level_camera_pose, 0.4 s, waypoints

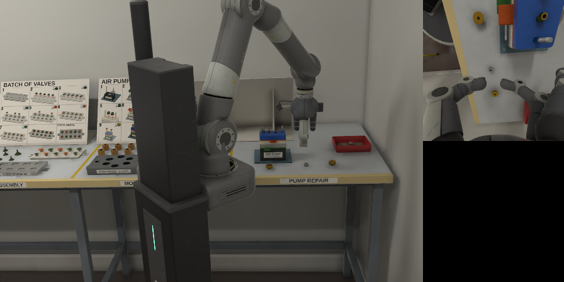R 304 630 1705, -1 100 3, 20 -2 98, 26, tips 0 -26 157, 30 124 157, 0 23 160, -30 125 157. Base. Camera 1521, -2 33 94, 100 5 0
R576658676499600503520498598026t500500500i500500500m500500500r500500500 B500500500

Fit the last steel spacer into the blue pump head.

R578675675500600503521497598026
